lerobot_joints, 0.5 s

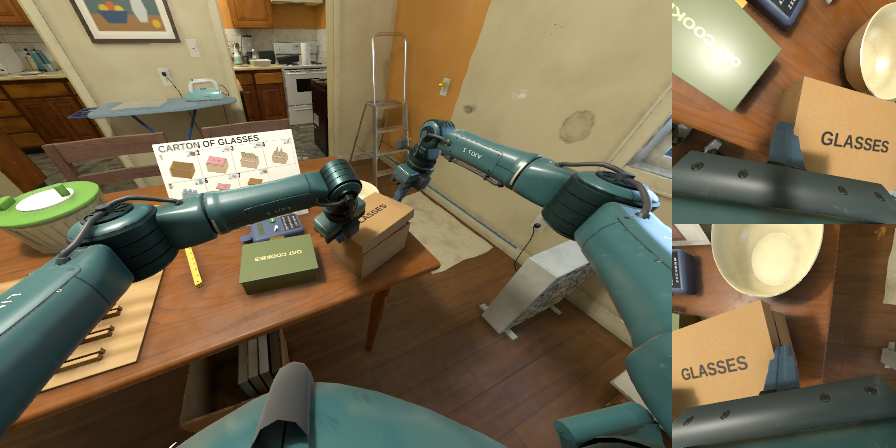R joints 85 38 -82 58 -87 79 -9, 629 -281 901, 16 22 -96, 47 -87 -12, 0. L joints 83 1 -86 78 -117 84 110, 516 -90 887, 34 -7 -94, 50 -83 24, 0. Torso joints 335. Base. Head -9 40. Camera 113 -14 1273, 76 -12 -64, -16 -99 0
{"right_j1.pos": 85.0, "right_j2.pos": 38.4, "right_j3.pos": -81.7, "right_j4.pos": 57.9, "right_j5.pos": -86.8, "right_j6.pos": 79.1, "right_j7.pos": -9.2, "right_grip.pos": 0, "left_j1.pos": 82.6, "left_j2.pos": 0.6, "left_j3.pos": -85.7, "left_j4.pos": 77.9, "left_j5.pos": -116.6, "left_j6.pos": 83.9, "left_j7.pos": 110.0, "left_grip.pos": 0, "t1.pos": 335.0, "forward.pos": 0.0, "left.pos": 0.0, "turn_left.pos": 0.0, "pan.pos": -9.4, "tilt.pos": 39.9}

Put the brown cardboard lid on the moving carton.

{"right_j1.pos": 83.5, "right_j2.pos": 39.6, "right_j3.pos": -80.8, "right_j4.pos": 58.3, "right_j5.pos": -85.3, "right_j6.pos": 78.1, "right_j7.pos": -10.8, "right_grip.pos": 0, "left_j1.pos": 82.4, "left_j2.pos": -1.6, "left_j3.pos": -86.4, "left_j4.pos": 76.2, "left_j5.pos": -117.9, "left_j6.pos": 82.9, "left_j7.pos": 110.5, "left_grip.pos": 0, "t1.pos": 335.0, "forward.pos": -0.1, "left.pos": 0.0, "turn_left.pos": 0.0, "pan.pos": -9.4, "tilt.pos": 39.9}
